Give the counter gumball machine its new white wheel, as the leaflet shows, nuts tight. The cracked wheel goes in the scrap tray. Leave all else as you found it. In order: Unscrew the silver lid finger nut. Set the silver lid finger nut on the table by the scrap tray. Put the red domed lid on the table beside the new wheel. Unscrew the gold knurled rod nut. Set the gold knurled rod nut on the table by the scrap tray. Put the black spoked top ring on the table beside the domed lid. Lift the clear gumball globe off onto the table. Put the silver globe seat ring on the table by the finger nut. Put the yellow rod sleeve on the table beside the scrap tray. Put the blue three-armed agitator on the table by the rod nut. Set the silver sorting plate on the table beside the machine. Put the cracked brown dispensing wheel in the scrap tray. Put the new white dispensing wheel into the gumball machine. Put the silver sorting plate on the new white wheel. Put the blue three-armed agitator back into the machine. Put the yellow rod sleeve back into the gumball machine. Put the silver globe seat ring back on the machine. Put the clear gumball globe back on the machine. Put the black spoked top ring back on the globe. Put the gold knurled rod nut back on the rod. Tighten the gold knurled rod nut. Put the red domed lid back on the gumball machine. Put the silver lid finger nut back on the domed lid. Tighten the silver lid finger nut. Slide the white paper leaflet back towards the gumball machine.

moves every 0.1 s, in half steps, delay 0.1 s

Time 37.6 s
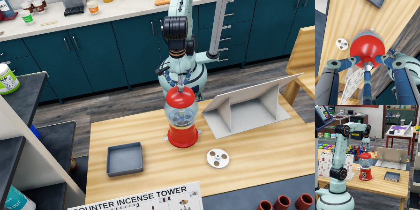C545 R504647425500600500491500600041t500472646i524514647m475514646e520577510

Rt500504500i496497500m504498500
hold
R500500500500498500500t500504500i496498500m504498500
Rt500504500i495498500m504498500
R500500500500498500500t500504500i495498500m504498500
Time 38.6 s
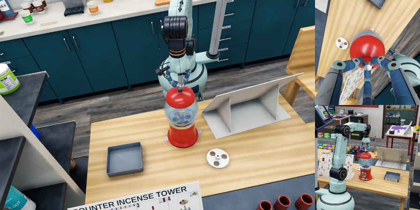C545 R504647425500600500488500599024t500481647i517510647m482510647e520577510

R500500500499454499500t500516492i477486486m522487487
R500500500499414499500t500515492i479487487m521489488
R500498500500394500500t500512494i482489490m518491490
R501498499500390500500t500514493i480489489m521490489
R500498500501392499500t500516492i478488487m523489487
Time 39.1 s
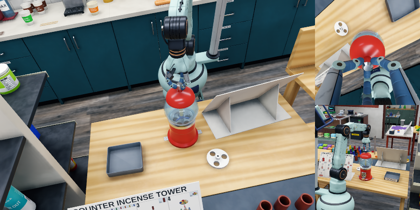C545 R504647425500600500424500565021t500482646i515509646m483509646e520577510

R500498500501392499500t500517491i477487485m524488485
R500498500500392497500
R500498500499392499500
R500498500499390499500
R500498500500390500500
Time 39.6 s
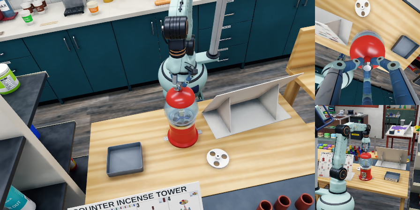C545 R505647425500600500402500480020t500482646i515508646m483509646e520577510

R497498500501392499500
R497498500501392499500
R499498499500392500500
R499498499499392499500
R499498499501392499500i477489486m524489486
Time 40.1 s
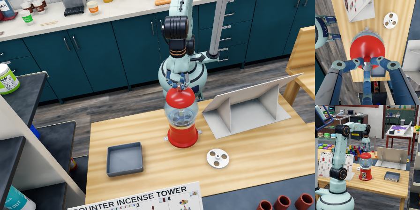C545 R505647426500600500475500403020t500481646i515508646m483508646e520577511

R497498497500390500500
R497498497500390500500
R499498499500390500500
R498498496501390499500
R498498496500390497500
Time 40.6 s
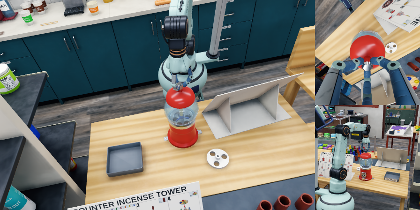C545 R505647426500600500569500428020t500481646i515508646m484509646e520577510

R498498496499390499500
R500498497499390499500
R500498497500390500500
R500498497500390500500
R500498497499390499500
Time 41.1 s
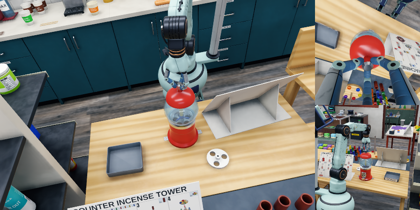C545 R504647426500600500598500522020t500482646i516508646m484509646e520577510

R500498497499390499500
R501498496500392500500
R503498497500398500500
R501498499499438499500
R501498499499476499500i475490485m522487486
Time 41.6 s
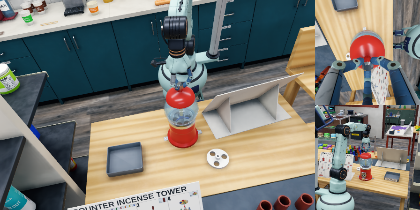C545 R504647426500600501548500588020t500482645i516508646m484509646e520577510

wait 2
Rt500513494i481492490m518490491
R501498499500502500500t500504498i493497497m506497497
R501498499500504500500t500499500i501500500m499500500
R501498499500510500500t500497500i502501500m498501500
R501500499500548500500t500495500i504502500m496502500
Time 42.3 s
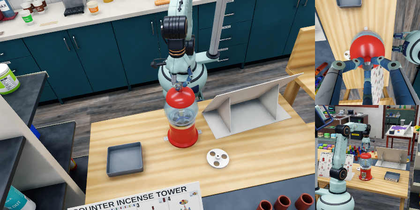C545 R504646425500600500545500589024t500480646i518509647m482510646e520577510

R501500499499588501500t500491500i507505499m493504500
R500500500499606501500t500494501i507506499m495503500
R501500501500608500500
R500500500501610501500i501501500m499501500
R500500500501608501500
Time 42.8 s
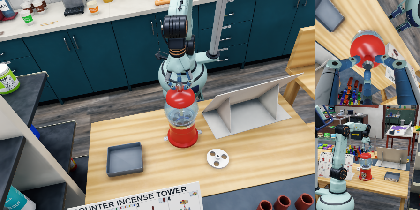C545 R505646425500600500597500526041t500472647i526515646m476514646e520577510

R500500500500608500500t500499500
R500500500500612500500
R500500500500610500500
R500502500501610501500
R500500500501610501500
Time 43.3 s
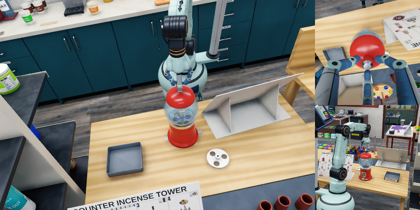C545 R505646425500600500579500439041t500472647i525514646m476514646e520577510

R500500500499610501500
R500500500499610501500
R500500500500608500500
R500500500500608500500
R500500500500610500500
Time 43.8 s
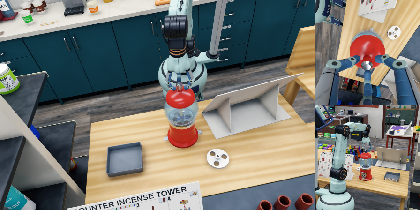C545 R505646425500600500479500402041t500472647i525514646m476514646e520577510

R500500500501610501500
R500500500501610501500
R500500500499608501500
R500500500499608501500
R500500500500610500500
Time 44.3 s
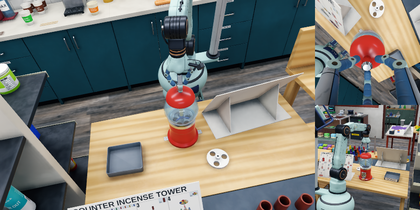C545 R505646425500600500406500467041t500472647i525514646m476514646e520577510

R500500500500610500500
R500500500500610503500
R500500500500608503500
R500500500500610500500
R500500500500612500500
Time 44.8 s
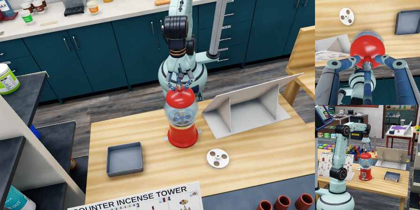C545 R505646425500600500416500555041t500472647i525514646m476514646e520577510

R500500500500610503500
R500500500500600503500
R500500500500564500500
R500500500500522500500
hold
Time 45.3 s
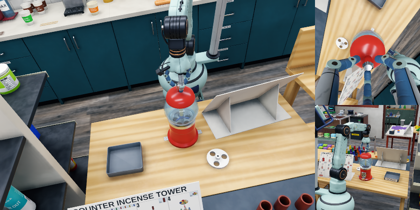C545 R504646425500600500492500600041t500472647i525514646m476514646e520577510

hold
Rt500505500i497498500m504498500
hold
R500500500500498500500t500505500i496498500m504498500
Rt500505500i496498500m504497500
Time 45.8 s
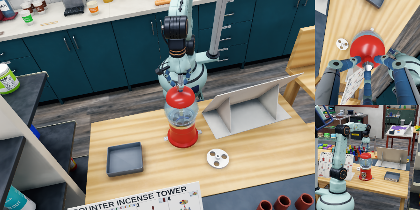C545 R505646425500600500492500600034t500476647i522513646m479513646e520577510

R500500500500498500500t500505500m504497500
Rt500505500i496498500m504497500
R500500500500498500500t500505500i496498500m501500500
Rt500501500i500499500m501499500
R500500500500498500500t500507497i491495496m510494495
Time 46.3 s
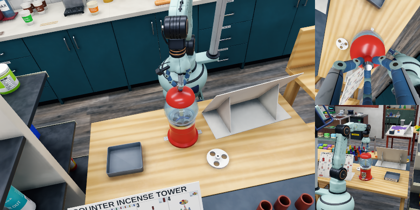C545 R505646425500600500490500599025t500482647i519511647m482511647e520577510

R500500500500490500500t500513493i484491491m518490490
R500500500499452499500t500513493i483490491m518490490
R500500500499412499500
R500498500500394500500t500513494i484490491m519490490
R500498500501394499500t500515492i482489489m521489488
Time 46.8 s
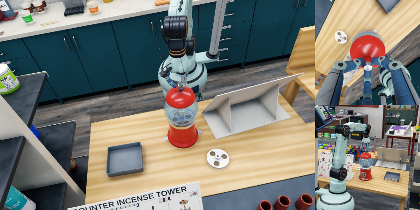C545 R505647425500600500448500585021t500483646i517510646m483509646e520577510

R500500500501392499500t500517491i480487488m523488486
R499498501499390499500i479487487m525487485
R499498501499390499500
R499498499500392500500m525488485
R499498499500392500500
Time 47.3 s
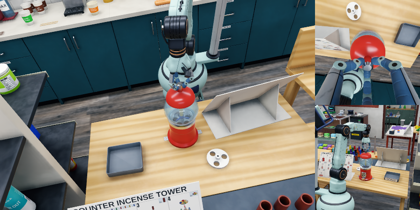C545 R505647425500600500400500500021t500483646i516510645m483509646e520577510

R499498499501390499500
R499498499501392499500
R499500499499390499500
R499500499499390499500
R497498497500390500500
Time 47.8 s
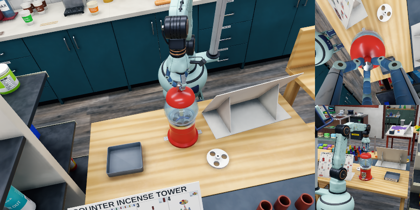C545 R505647426500600500439500421021t500483646i516509645m483508646e520577511

R498500496501390499500
R500500497501390499500
R500500497499392499500
R500500497499390499500t500519490i480489488m524490486
R500500497501390499500
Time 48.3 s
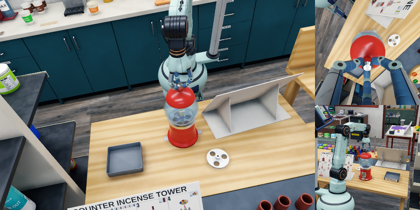C545 R505647426500600500535500406021t500482646i516509645m483508646e520577511

R500500497501392499500
R500500497499392499500
R500500497499390499500
R501500496500392500500
R501500496500390500500
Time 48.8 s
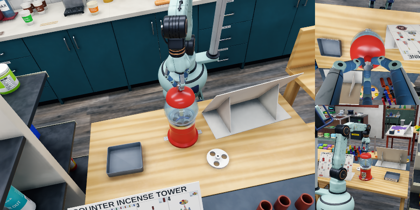C545 R504647426500600500600500491021t500483646i517509646m484509646e520577511

R501500499501388499500
R501500499501388499500
R501500499500392500500
R501500499499398499500
R501500499499436499500
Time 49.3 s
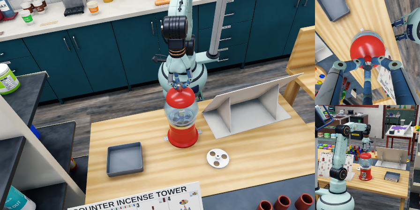C545 R504646425500600500567500574021t500483646i517509646m484509646e520577510

R501500499500476500500
hold
Ri478489487m523487486
Rt500513493i483491491m518490490
Rt500505498i494497497m506496497
R500500500500502500500t500499500i501500500m499501500
Rt500497500i502501500m498502500
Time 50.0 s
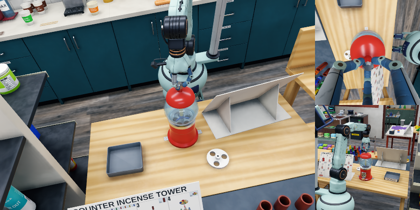C545 R504646425500600500544500590023t500483646i518510646m483510646e520577510

R501500501500510500500t500495500i504502500m496502500
R500500500500546500500t500490500i507504500m493504500
R500500500500586500500t500492500m494503500
R500500500500606500500i503502500m497502500
R500500500501606501500
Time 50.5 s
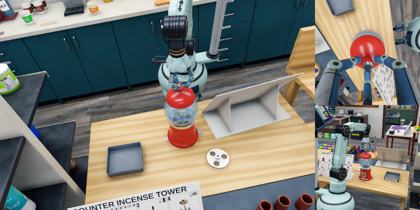C545 R504646425500600500571500570039t500473646i524514646m477514646e520577510

R500500500501606501500
R500500500500608503500
R500500500499610501500
R500500500500608500500
R500500500500608500500t500500501i499500501
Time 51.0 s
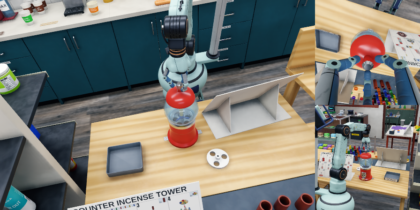C545 R504646425500600500598500478041t500472646i525514646m476514646e520577511

R500500500500606500500
R500500500500608500500
R500500500501608501500
R500500500501608501500
R500500500499608501500
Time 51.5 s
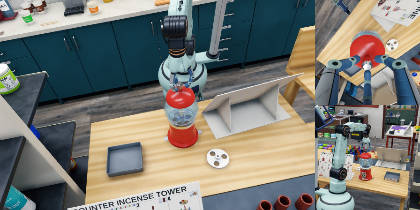C545 R504646425500600500524500403040t500472647i524514647m476514646e520577510

R500500500499606501500
R500500500500608500500
R500500500500608500500
R500500500500608500500
R500500500500606500500
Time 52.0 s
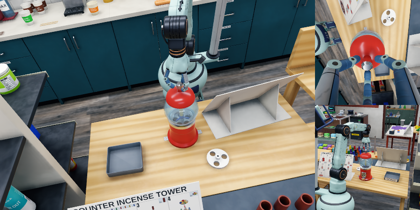C545 R504646425500600500438500421040t500472647i524514647m476514646e520577510

R500500500501606501500
R500500500500608503500
R500500500499608501500
R500500500499606501500
R500500500500608500500
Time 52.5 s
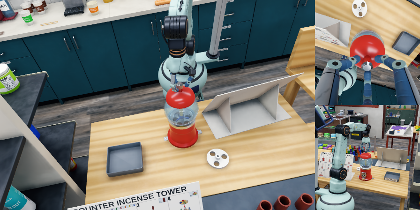C545 R504646425500600500402500519040t500472647i524514647m476514646e520577510

R500500500500610500500
R500500500501606501500
R500500500501606501500
R500500500499600501500
R500500500499562501500
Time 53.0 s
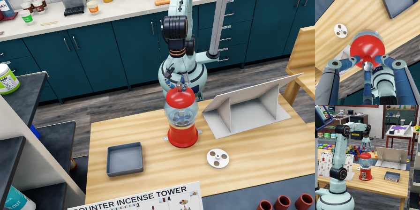C545 R504646425500600500464500593040t500472647i524514647m476514646e520577510

R500500500500522500500
hold
R500500500500500500500
hold
Rt500506500i495497500m503498501
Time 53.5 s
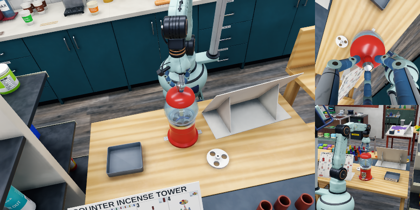C545 R504646425500600500481500598040t500472647i524514647m476514646e520577510

hold
R500500500500498500500t500506500i495497500m504497500
Rt500506500i495497500m505497500
R500500500500498500500t500506500i495497500m505497500
Rt500506500i495497500m505497500
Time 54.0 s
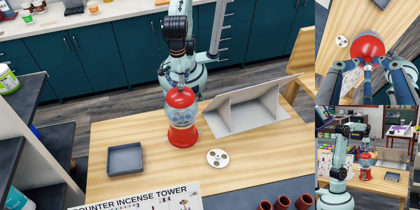C545 R504646425500600500480500598025t500481647i518511648m481511647e520577510

R500500500500498500500t500502499i497498499m502499499
Rt500509495i488493493m511494494
R500502500500498500500t500516491i480488487m520489488
Rt500520489i475485483m525486484
R500500500500490500500i476485484m524486485
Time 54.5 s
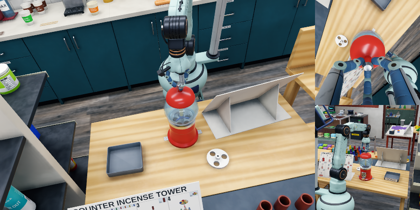C545 R504647425500600500479500598021t500483646i516510647m483510646e520577510

R500498500500454500500m523486485
R500498500500416500500
R500498500500398500500
R500498500501394499500
R500498500501394499500i478484485
